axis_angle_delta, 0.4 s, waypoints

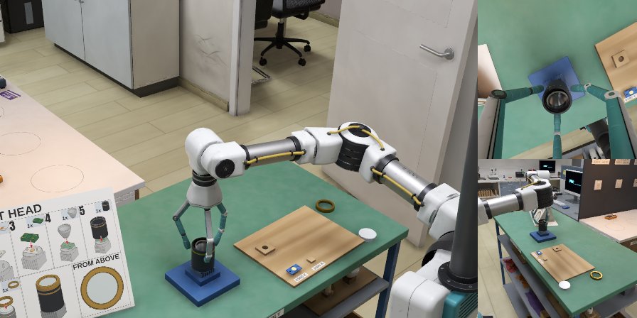R 626 71 110, 0 0 -100, -87 -50 0, 66, tips 0 -40 199, 34 20 199, -34 20 199. Base. Camera -357 993 1170, 59 -62 -51, -71 -71 4

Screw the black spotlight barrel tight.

position: 0.1 0.0 0.0; rotation: -0.03 -0.03 1.00 0.3; gripper: 6.2; thumb: 0.0 0.4 0.0; index: -0.4 -0.2 0.0; middle: 0.4 -0.2 0.0
